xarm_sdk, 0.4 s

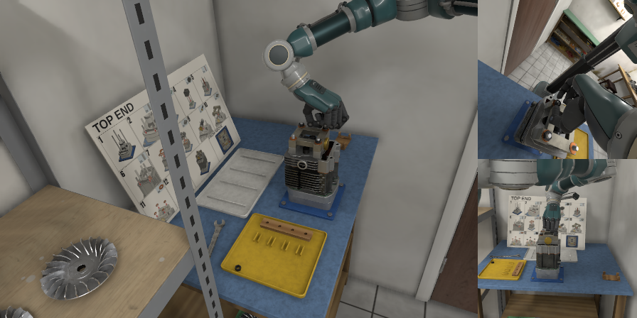R 470 -247 1002, -6 -1 -100, -100 2 6, 7, tips 18 31 106, 18 63 108, 7 44 74, -10 41 66, -21 39 60. Base. Camera 307 493 1443, 41 -72 -57, -90 -43 -10
arm.set_servo_cartesian([469.8, -247.2, 1002.3, 176.3, -0.4, -91.0])
arm.set_gripper_position(66)
arm.move_thumb(17.5, 30.9, 106.1)
arm.move_index(18.0, 62.9, 108.1)
arm.move_middle(6.5, 43.8, 74.1)
arm.move_ring(-9.6, 40.6, 65.8)
arm.move_little(-21.1, 39.0, 59.7)
base.move(0.0, 0.0, 0.0)

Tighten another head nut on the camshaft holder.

arm.set_servo_cartesian([470.6, -247.4, 1002.3, 176.2, -0.4, -91.8])
arm.set_gripper_position(4)
arm.move_thumb(17.6, 35.9, 106.1)
arm.move_index(18.0, 57.9, 108.1)
arm.move_middle(6.5, 43.9, 74.3)
arm.move_little(-20.8, 38.9, 59.7)
base.move(0.1, 0.0, 0.0)
